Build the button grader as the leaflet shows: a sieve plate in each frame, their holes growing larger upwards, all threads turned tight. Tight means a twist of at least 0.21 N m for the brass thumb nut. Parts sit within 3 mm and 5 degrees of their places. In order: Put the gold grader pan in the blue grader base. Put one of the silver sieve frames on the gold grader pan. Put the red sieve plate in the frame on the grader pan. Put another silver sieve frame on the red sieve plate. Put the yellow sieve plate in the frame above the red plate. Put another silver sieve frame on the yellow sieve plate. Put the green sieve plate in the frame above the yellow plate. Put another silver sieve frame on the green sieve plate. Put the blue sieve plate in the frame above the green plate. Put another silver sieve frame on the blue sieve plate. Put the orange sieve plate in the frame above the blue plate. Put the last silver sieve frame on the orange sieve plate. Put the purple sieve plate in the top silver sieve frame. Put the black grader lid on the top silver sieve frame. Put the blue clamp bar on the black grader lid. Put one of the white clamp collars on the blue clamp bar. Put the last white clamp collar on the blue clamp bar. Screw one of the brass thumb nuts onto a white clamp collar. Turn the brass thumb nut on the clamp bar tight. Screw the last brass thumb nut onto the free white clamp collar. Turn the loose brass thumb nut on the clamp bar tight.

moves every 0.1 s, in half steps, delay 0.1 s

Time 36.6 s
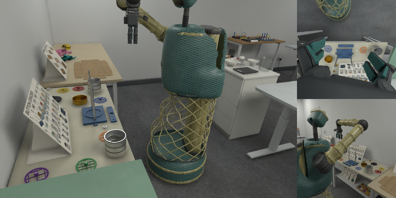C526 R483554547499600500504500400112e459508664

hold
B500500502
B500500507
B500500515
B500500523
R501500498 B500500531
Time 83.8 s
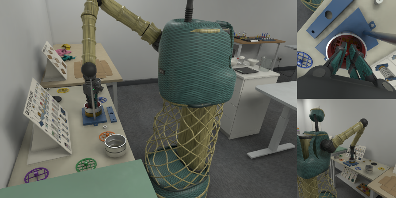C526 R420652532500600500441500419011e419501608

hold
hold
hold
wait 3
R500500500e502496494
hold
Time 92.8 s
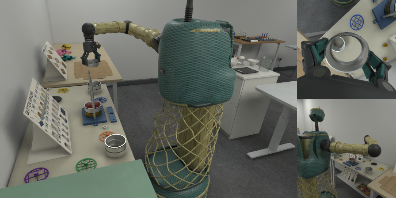C526 R404604607500600500442500419102e458551714

R522452400
R520460399
R521464397
R523468396
R523468396
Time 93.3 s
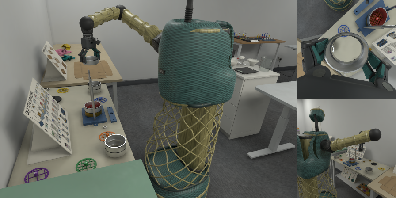C526 R409594583500600501442500419102e447528699

R520468396
R520470396
R523472396
R524472394
R521476395
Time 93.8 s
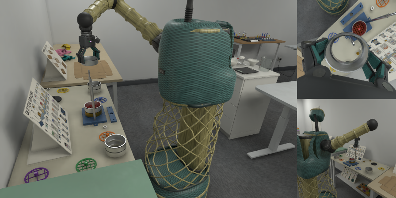C526 R416586552500600500442500419102e436503668

R520496396500502500500e478444393
R519522406e477460397
R515560436e471492426
R506592471e466520453
R501608493e466532469
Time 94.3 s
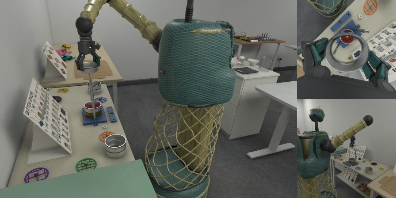C526 R420596533500600501441501419102e428496645

R500610500e467536474
R500610500e466538472
R500608500
R502608501
R502600501
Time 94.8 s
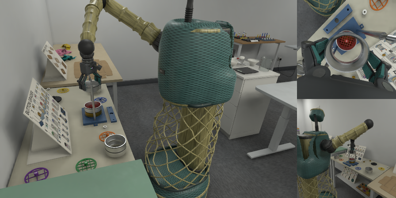C526 R420622532500600501441501419102e421504638

R500578503
R502550501
R502524501
R501506498
hold
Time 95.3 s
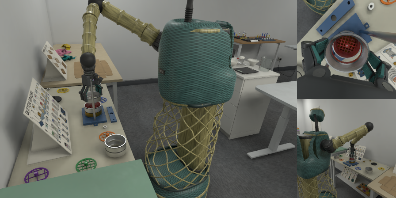C526 R420637533500600500441500419102e416512632

hold
R500502500
R500518500
R500534500
R500538500
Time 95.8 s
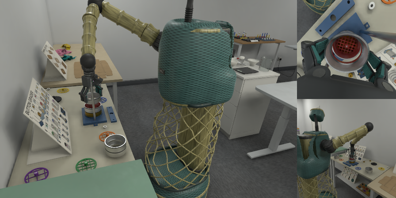C526 R420640532500600500441500419102e415513631

R500532500
R500522500
R503516500
R503508500
hold
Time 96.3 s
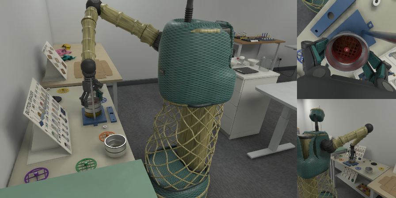C526 R420647532500600500441500419102e413516628

hold
R500500500500500500510
hold
hold
hold
hold
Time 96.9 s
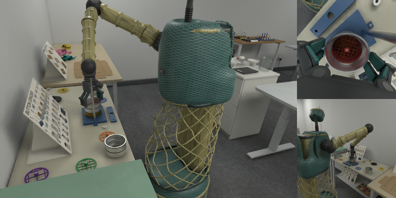C526 R420647532500600500441500419112e413517628

hold
R501476498
R501450498
R500420500
R500402500
R500392497
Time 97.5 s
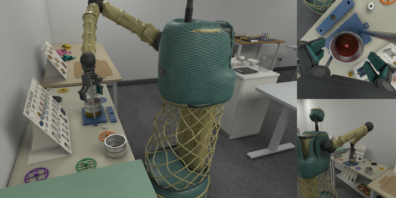C526 R420632532500600500441499419112e417509634

R501392498
R501390498
R500392500
R497390500
R492398506
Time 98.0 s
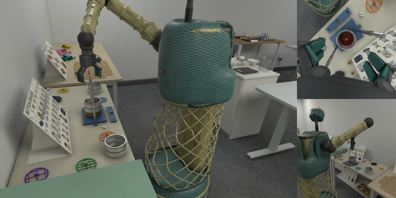C526 R420605533500600500441500419112e425500642

R470424529
R447458557
R432498574500502500500
R430526577500504500500
R432540574
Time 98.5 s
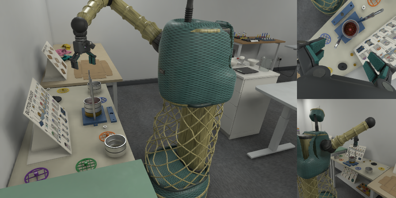C526 R408593545500600499441499420112e431500657

R432542574503504500500
R432542574502506501500
R431544575502506501500
R433544577502506501500
R432542574
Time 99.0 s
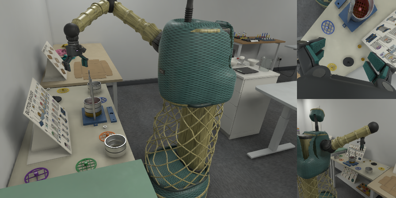C526 R388605567501600500437500423112e432515674

R432542574502504501500
R432542574502506501500
R432542574502506501500
R431542572500506503500
R431542575500506503500
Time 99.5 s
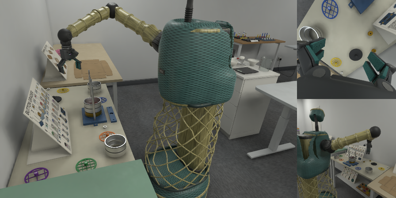C526 R371615585501600500434500425112e434523682

R431540575502506501500
R432540574502506501500
R434542572
R434544572502504501500
R434548572502504501500
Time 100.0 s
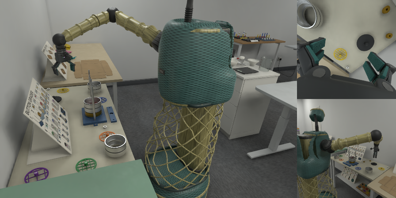C526 R351627607501600500430501429112e433533687

R437556568500504503500
R443566562
R455578551
R466584537
R482572519
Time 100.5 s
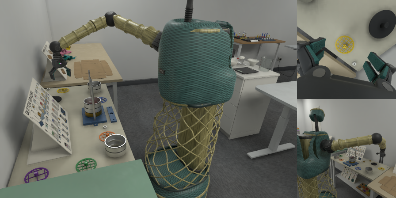C526 R337646623501600500429500430112e429541684

R493552505
R500526497
hold
hold
R501498498
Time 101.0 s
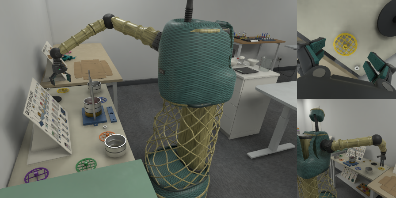C526 R336653623500600500429500430112e427543682

R500502500500502500460
R502514501500502500460
R503528503500500500460
R505540504502500501460
R503542503502500501474
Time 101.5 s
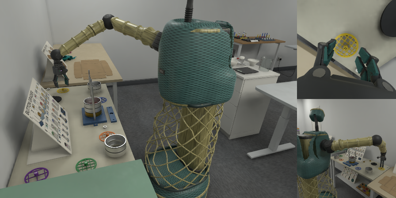C526 R336659624500600500428500430056e426545682

R502536501
R500526500
R500512500
hold
hold
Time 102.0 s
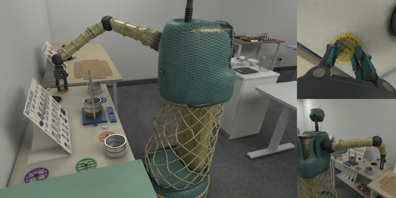C526 R336665624500600500428500430042e425547680

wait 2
R501498498500500500460
R501498498500500500460
R501498498500500500460
R501500498500500500471
hold
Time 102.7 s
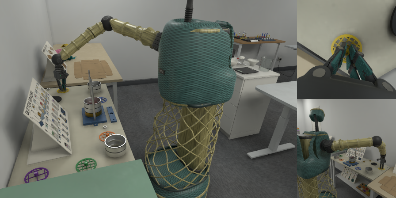C526 R336665624500600500428500430011e425547680

hold
R500498500
R500496500
R501484498
R501462498
R503434497
R505408494
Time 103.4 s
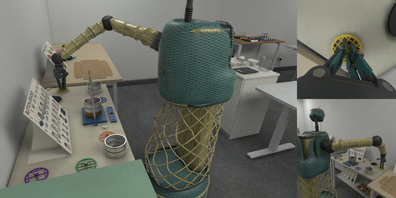C526 R336662624500600500428500430011e426546681

R512394486
R521392476
R534398463
R544406451
R552414442500498497500
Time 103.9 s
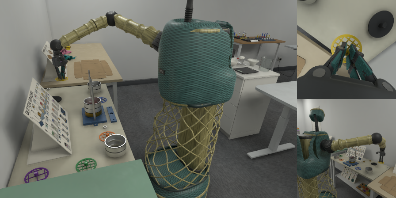C526 R341636620499600500428499430011e432538687

R557424436500496497500
R563434432
R566440428501496498500
R569446422501494498500
R570452418498494499500
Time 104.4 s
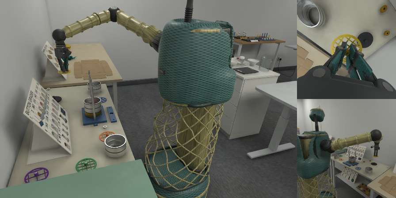C526 R356616603499600500430500429011e436530688

R571456419498496499500
R573460420500494497500
R573460420500494497500
R574462419498494499500
R574462419498494499500
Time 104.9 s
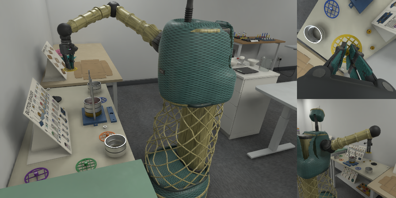C526 R375605582500600500434500425011e436521683

R573462420498494499500
R573460417500494497500
R573460417501494498500
R573462417500494500500
R573462420498496499500
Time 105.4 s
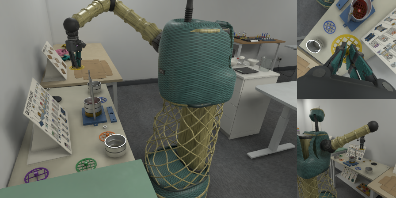C526 R396593559499600501438500421011e433506668

R574462419498496499500
R573466417498496499500
R571484419
R570512423500498497500
R553550440
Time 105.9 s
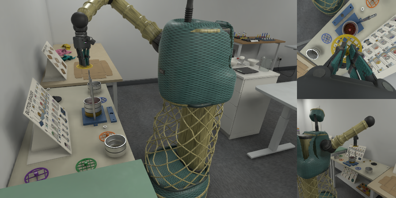C526 R413586540499600500441500419011e432497654

R529586469
R509608492
R502614501
R502614501
R501612498e467534462
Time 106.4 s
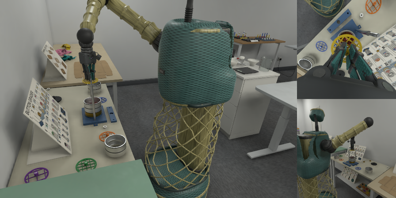C526 R420611532501600500441501419011e423502640

R501598498
R503572500
R502542501
R503516500
hold
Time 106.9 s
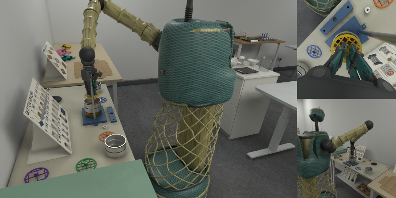C526 R420630532500600500441500419011e418508633

hold
hold
R499516502
R497532500
R498540499
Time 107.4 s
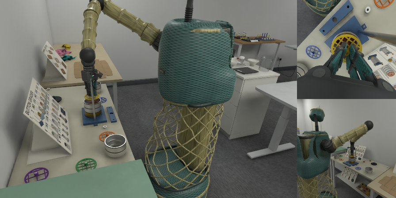C526 R420633532500600500441500419011e417510632

R501538498
R503536500
R500530500
R500526500
R500518500
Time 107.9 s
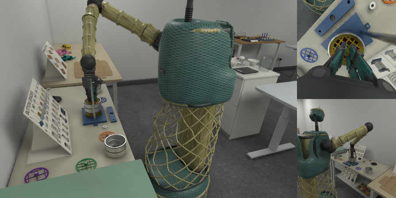C526 R420642532500600500441500419011e414514629

R500508500
hold
hold
R500500500500500500510
R501500498500500500506
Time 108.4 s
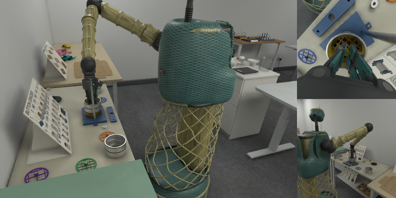C526 R420644532500600500441500419012e414514628

hold
hold
hold
hold
R500476500500500500525
R500450500
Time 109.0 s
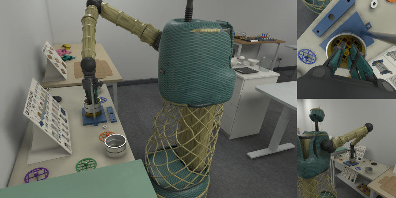C526 R420643532500600500441500419017e414513629

R500422500
R501404498
R500392497
R501392498
R501392498
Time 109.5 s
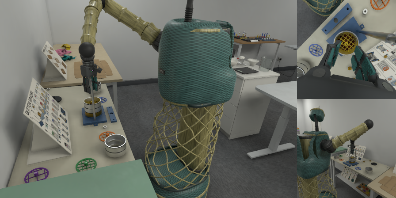C526 R420620532500600500441500419042e420505636

R500394500
R500394497
R503396490
R520418464
R536446436
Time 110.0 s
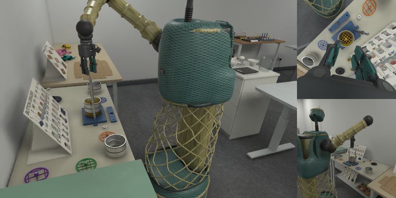C526 R422590529500600499441500419042e430493643

R546484415
R551512409
R552528411
R551532412e497486392
R553534409
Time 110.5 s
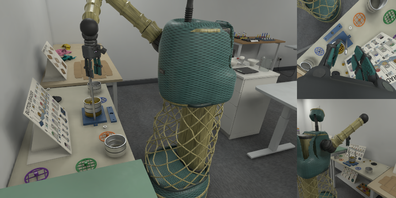C526 R434591509500600501441501419042e429488623

R555534407499500502500
R553536409
R552534411
R552538411
R549540411e512514393
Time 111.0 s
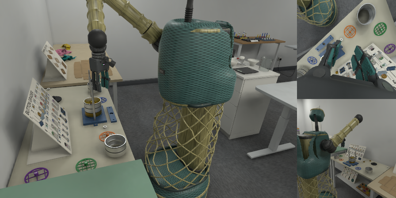C526 R448600485500600501441500419042e429487593

R550544414e514518394
R548550415e514524397
R546558421e516530398
R542566426e515538402
R538576433e514544407
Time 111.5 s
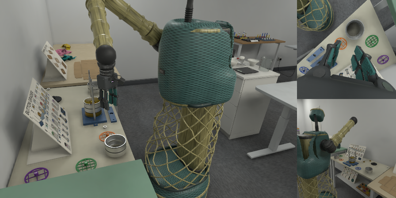C526 R462615461500600501441501419042e434495559

R534586442e513548414
R525594458e509552424
R516596472e505554436
R507578485e501542456
R501556496e501526474
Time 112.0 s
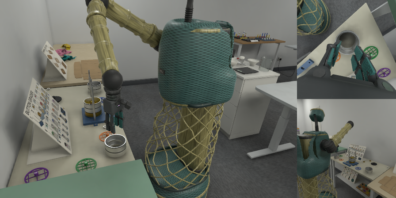C526 R468636451500600501441501419042e436505542

R500528500e499514489
R500510500
R500500500
hold
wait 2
R500510500500500500540
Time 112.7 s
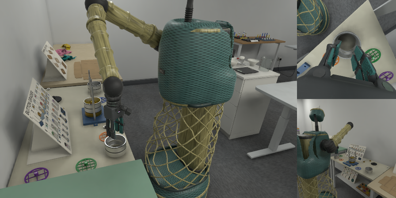C526 R468641450500600500441500419042e436509539

R500520500500500500540
R500524500500500500540
R500522500500500500540
R502522501500500500523
R502524501
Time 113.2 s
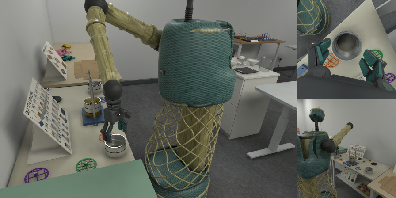C526 R468647450500600500441500419108e435513537

R500524500
R500524500
R500528500
R500532500e503518484
R500532500e506514484
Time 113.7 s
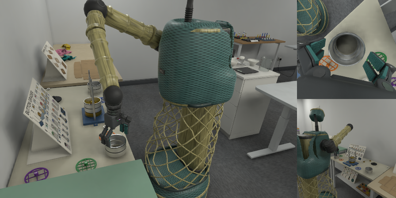C526 R468653450500600500441500419111e435516535

R500530500
R500518500
R500506500
hold
hold
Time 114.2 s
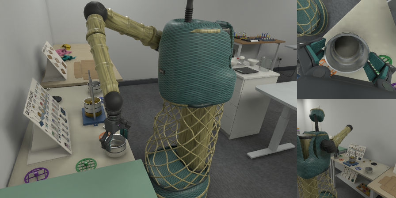C526 R468659450500600500441500419111e436519532

R500500500500500500460
R500500500500500500460
R500500500500500500460
R500498500500500500490
R500498500500500500490
R500496500500500500490
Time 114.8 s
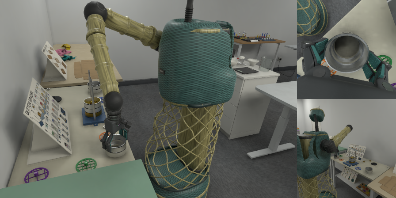C526 R468659450500600500441500419102e436519532

R500484500
R500464500
R501436498
R501410498e504450532
R500392500e505442541
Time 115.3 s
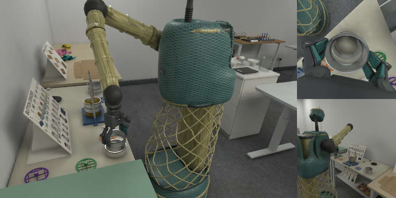C526 R468646450500600500441500419102e436512537

R502388501e505442544
R500390500e507446545
R500388500e508450543
R490398515e502454554
R475412542
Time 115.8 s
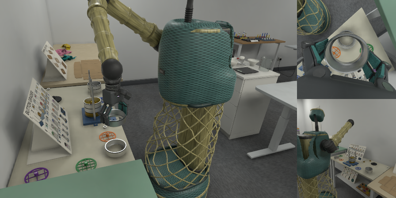C526 R468619450500600500441500419102e437500547

R462432567
R453448583
R448460589e477474601
R448466592e481478602
R448466592e483482604
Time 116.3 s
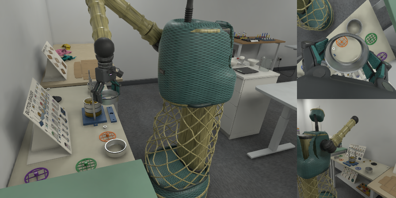C526 R456604470500600499441499419102e433490571

R448464592e485488608
R447464591e488490607
R447466591e492494609
R447466591e496498610
R447466591e501502611
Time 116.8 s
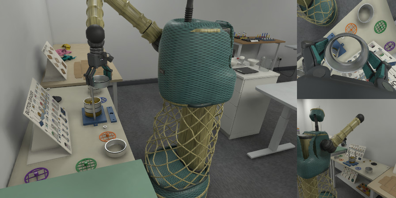C526 R441593497500600499441499419102e429487607

R447466594e505504609
R447464591
R447466591
R447470591
R450492584
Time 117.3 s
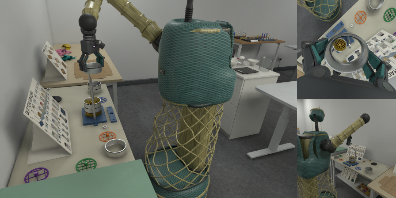C526 R428585519500600499441499419102e430489631

R459526570
R473564548
R489594519
R497608503
R500612500
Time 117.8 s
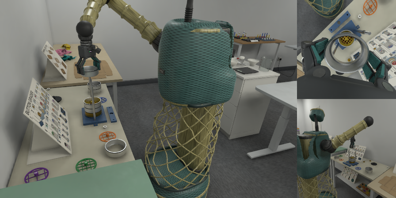C526 R420599532500600500441500419102e428497645

R502610501
R502606501
R501592498
R501570498
R503540500
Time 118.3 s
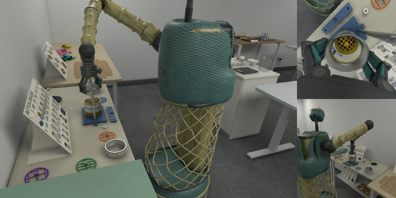C526 R420628532500600500441500419102e418508635

R502516501
hold
R501498498
hold
hold
